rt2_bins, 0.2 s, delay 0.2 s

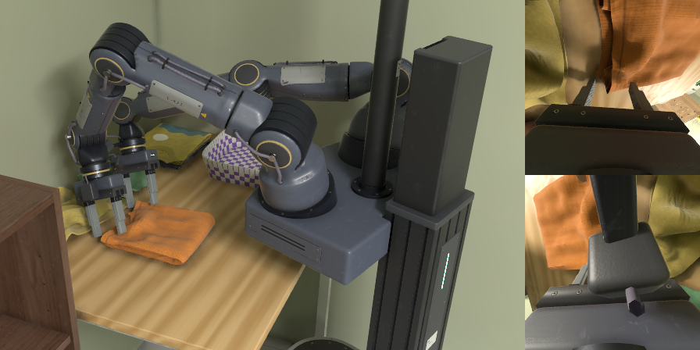R 477 222 33, -44 20 -88, 88 31 -37, 62. L 431 357 34, -44 15 -89, -87 -31 38, 62. Base. Camera -640 1093 866, 57 -67 -48, -75 -66 3

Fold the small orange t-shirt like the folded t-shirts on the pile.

0 127 127 126 129 126 128 112 128 128 126 128 128 128 111 128 128 128
